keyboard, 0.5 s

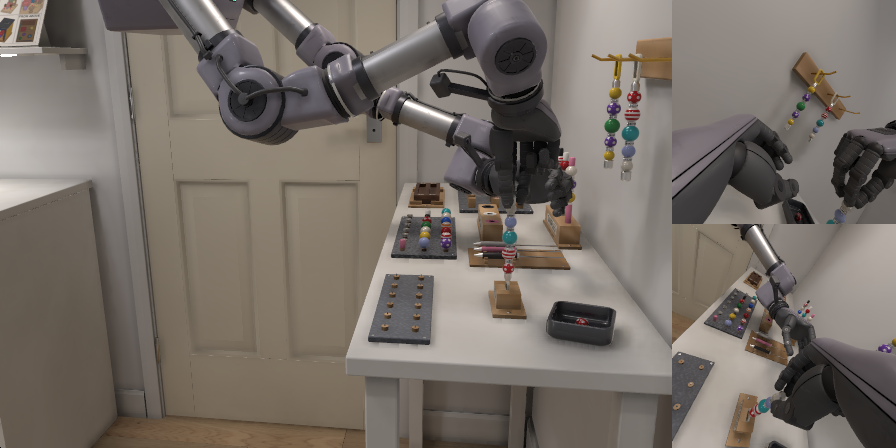R 228 180 820, 0 100 -1, 49 1 87, 12, tips 15 33 124, 22 60 126, 5 61 126, -11 40 66, -27 38 59. L 296 196 917, -17 19 -97, -93 29 22, 21, tips 15 -29 125, 22 -65 126, 5 -65 125, -12 -65 122, -32 -65 109. Base. Camera 338, -1 25 97, 100 2 0

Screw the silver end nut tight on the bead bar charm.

R> r1 q15 x12 thumb 0 4 -1 index 0 -4 -1 middle 0 -3 -1 L> x1
